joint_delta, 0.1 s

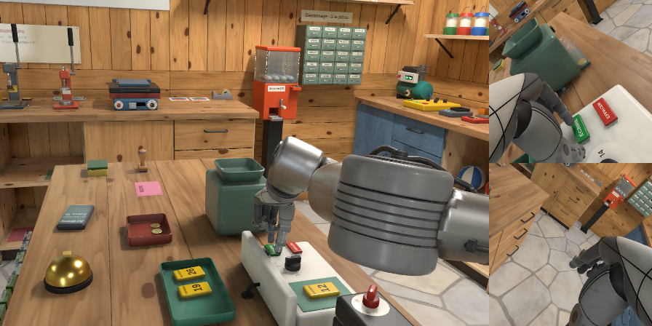R joints 116 43 -66 108 87 -97 90, 571 34 1275, 0 0 -100, 100 0 0, 104, tips 9 -10 133, 25 112 135, 7 113 135, -11 113 131. L joints 58 93 -67 104 76 -44 35, 646 532 968, 0 0 -100, -100 1 0, 17, tips 15 -28 134, 16 -75 136, 7 -47 80, -11 -44 71. Torso joints 673. Camera -131 856 1384, 91 -29 -28, -29 -95 4

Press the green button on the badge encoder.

R500501500501500500501500 L530519521506544457475515t498511500i500490500m500500500r500500500
